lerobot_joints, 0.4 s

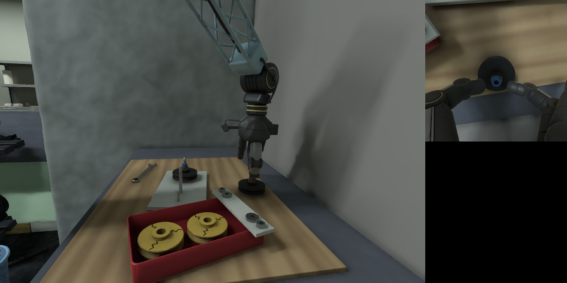R joints 3 61 30 75 -33 53 -42, 849 193 77, -1 0 -100, 24 97 0, 35, tips 0 -30 158, 30 125 157, 0 28 161, -30 124 157. Torso joints 541. Camera 629 -373 299, 16 96 -21, 99 -16 2
{"j1.pos": 3.3, "j2.pos": 61.3, "j3.pos": 29.7, "j4.pos": 74.9, "j5.pos": -32.7, "j6.pos": 52.6, "j7.pos": -42.4, "grip.pos": 23, "thumb_x.pos": 0.0, "thumb_y.pos": -30.0, "thumb_z.pos": 158.1, "index_x.pos": 30.3, "index_y.pos": 125.0, "index_z.pos": 156.7, "middle_x.pos": 0.0, "middle_y.pos": 28.5, "middle_z.pos": 160.5, "ring_x.pos": -30.3, "ring_y.pos": 124.4, "ring_z.pos": 157.3, "t1.pos": 541.0}

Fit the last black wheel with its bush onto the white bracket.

{"j1.pos": 2.8, "j2.pos": 61.3, "j3.pos": 29.3, "j4.pos": 74.8, "j5.pos": -32.8, "j6.pos": 52.2, "j7.pos": -41.6, "grip.pos": 23, "thumb_x.pos": 0.0, "thumb_y.pos": -30.3, "thumb_z.pos": 158.2, "index_x.pos": 30.3, "index_y.pos": 124.9, "index_z.pos": 156.8, "middle_x.pos": 0.0, "middle_y.pos": 28.6, "middle_z.pos": 160.4, "ring_x.pos": -30.3, "ring_y.pos": 123.9, "ring_z.pos": 157.5, "t1.pos": 541.0}
